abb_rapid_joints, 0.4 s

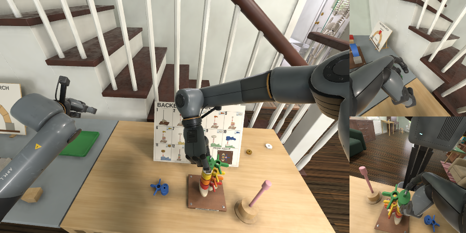R joints 107 37 -119 79 -39 93 62, 439 -89 978, -2 -39 -92, -98 19 -6, 24, tips 17 18 123, 26 72 125, 6 45 63, -14 43 57. L joints 5 53 0 130 22 -79 115, 583 354 1084, 66 -39 -64, -42 -90 11, 26, tips 17 -17 108, 27 -76 110, 6 -44 75, -13 -41 66. Torso joints 657. Base. Head 3 39. Camera 136 5 1423, 77 4 -63, 5 -100 0
T_ROB_R: MoveAbsJ [106.6,36.6,-119.5,79.3,-38.8,93.3,61.5], vmax, fine, tool0;
T_ROB_R: g_MoveTo 23.8;
T_ROB_R: Set_thumb [17.2,18.2,123.5];
T_ROB_R: Set_index [25.8,71.9,125.0];
T_ROB_R: Set_middle [5.6,45.0,63.4];
T_ROB_R: Set_ring [-13.6,42.8,56.6];
T_ROB_L: MoveAbsJ [4.9,52.6,0.4,129.9,21.7,-79.5,114.7], vmax, fine, tool0;
T_ROB_L: g_MoveTo 26.1;
T_ROB_L: Set_thumb [17.3,-17.2,108.0];
T_ROB_L: Set_index [26.6,-75.5,109.6];
T_ROB_L: Set_middle [5.6,-44.1,74.5];
T_ROB_L: Set_ring [-13.1,-40.5,66.2];
Set_torso [657.3];
Set_base [0.0,0.0,0.0];
Set_head [2.9,39.2];

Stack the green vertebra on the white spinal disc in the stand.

T_ROB_R: MoveAbsJ [104.8,35.7,-119.9,78.5,-39.4,91.8,61.5], vmax, fine, tool0;
T_ROB_R: g_MoveTo 9.2;
T_ROB_R: Set_thumb [19.0,30.1,121.4];
T_ROB_R: Set_index [24.8,59.8,122.0];
T_ROB_R: Set_middle [5.6,45.0,63.3];
T_ROB_R: Set_ring [-13.5,42.9,56.5];
T_ROB_L: g_MoveTo 26.5;
T_ROB_L: Set_thumb [17.4,-17.2,108.0];
T_ROB_L: Set_index [26.9,-75.5,109.5];
T_ROB_L: Set_middle [5.6,-44.1,74.6];
T_ROB_L: Set_ring [-13.3,-40.5,65.9];
Set_base [0.2,0.0,0.0];
